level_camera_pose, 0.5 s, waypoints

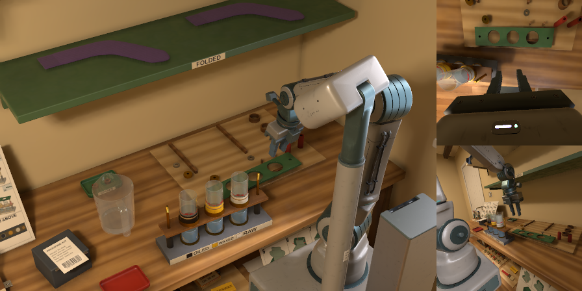R 163 1119 1467, -16 97 19, 78 0 63, 32. Base. Camera 1328, -1 60 80, 100 1 0
R541780617484597519578500563032 B500500500

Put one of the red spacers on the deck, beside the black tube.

R550797662496600505578500562032
